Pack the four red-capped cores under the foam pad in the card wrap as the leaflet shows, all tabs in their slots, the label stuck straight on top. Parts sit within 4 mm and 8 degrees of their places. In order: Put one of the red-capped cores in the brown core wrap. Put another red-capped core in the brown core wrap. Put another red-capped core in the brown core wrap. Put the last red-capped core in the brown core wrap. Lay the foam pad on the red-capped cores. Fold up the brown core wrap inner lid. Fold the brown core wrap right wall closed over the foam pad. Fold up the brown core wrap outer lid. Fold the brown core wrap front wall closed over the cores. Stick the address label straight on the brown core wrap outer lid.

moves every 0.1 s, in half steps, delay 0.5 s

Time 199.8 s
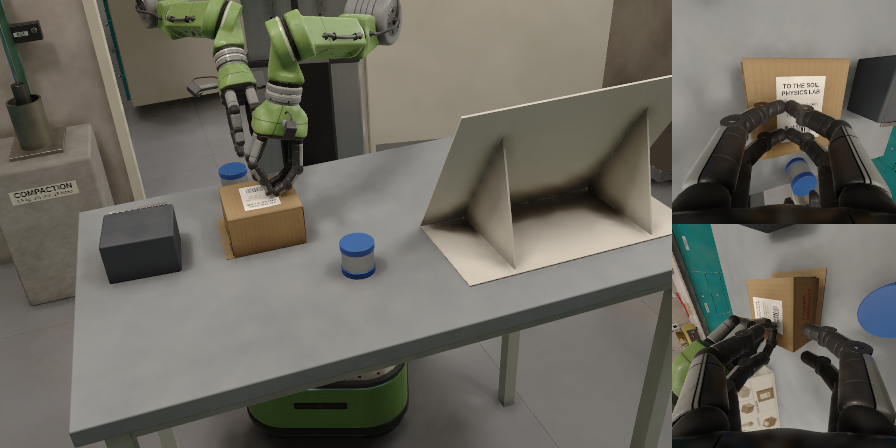C532 R447628533519573434480568570040t519472646i518527646m482528646r482472646e390585637 L457639512477596483406474477000t519507646i518495646m482497644r482510646e507590590

L483448480t500508500i500490500
L482448478t500502500r500503500
L486452480t500499500m500499500
L492468489
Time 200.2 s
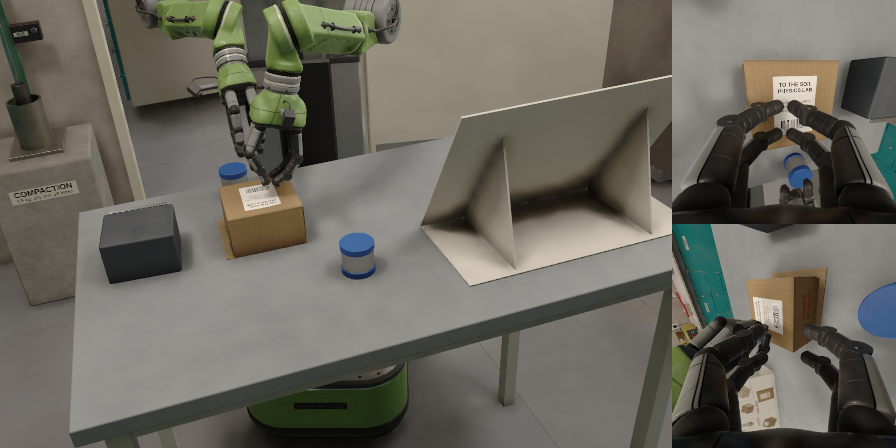C532 R447628533519573434480568570040t519472646i518527646m482528646r482472646e390585637 L457631511477596483406474477016t519517646i518485647m482485646r482516646e506589588

L498488497i500501500
Lm500501500r500499500
hold
Lt500499500i500501500
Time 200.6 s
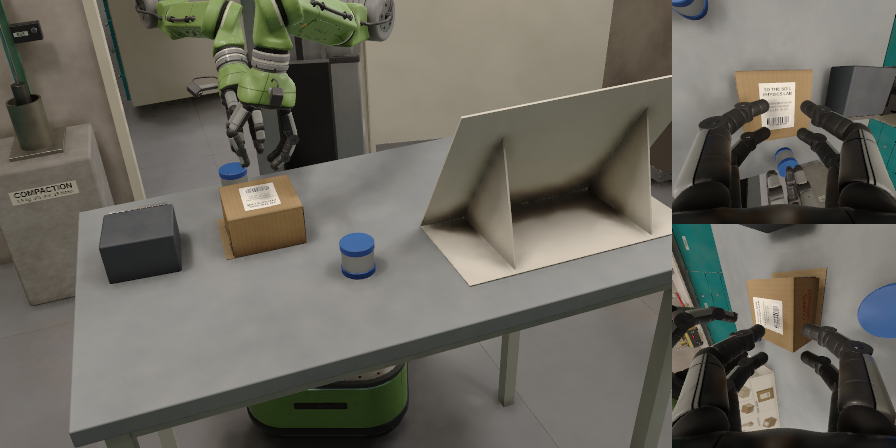C532 R447628533519573434480568570040t519472646i518527646m482528646r482472646e390585637 L453621507477596483406474477034t519525646i518475647m482476646r482524647e502585581

hold
L503498500
L506500501
hold
hold
